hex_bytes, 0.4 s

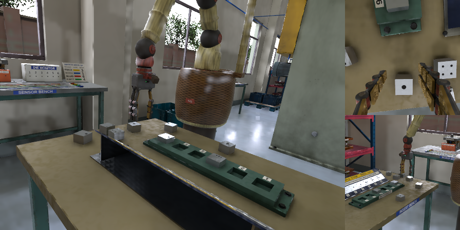R -111 236 823, 1 100 -1, -72 0 -69, 67. Base. Camera 1176, 3 26 97, 99 -10 0

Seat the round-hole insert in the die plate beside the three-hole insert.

5BE8208C37F77ED8367D9800800800
